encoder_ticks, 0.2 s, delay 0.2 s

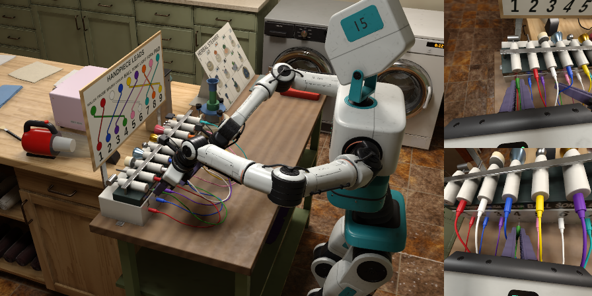R joints 102 -9 -115 65 -103 51 -83, 629 132 50, 59 19 -79, -10 -95 -31, 11. L joints 114 53 -114 85 -82 53 -153, 650 306 140, 55 -19 -81, -10 -98 16, 11. Torso joints 358. Base. Camera 140 1474 1119, 21 -81 -55, -97 -25 0
3212,1947,739,2784,872,2628,1106,11,3349,2657,754,3015,1110,2647,313,11,358,0,0,2048

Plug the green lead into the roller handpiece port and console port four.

3205,1942,740,2758,875,2622,1087,0,3336,2645,765,2987,1130,2644,282,0,358,0,0,2048
